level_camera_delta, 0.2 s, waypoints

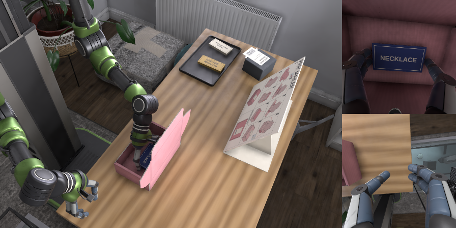R -235 961 349, 20 97 -12, -51 0 -86, 39, tips 0 -28 145, 12 27 147, -12 28 147. L -59 1076 594, 19 98 -11, -51 0 -86, 115, tips 0 66 146, 12 -67 147, -12 -66 147. Base. Camera 1900, 3 80 60, 100 -3 0

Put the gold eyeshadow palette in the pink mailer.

R500500500500500500501t500500500i500500500m500500500 L500500500500500500503t500502500i500500500m500498500 B500500500
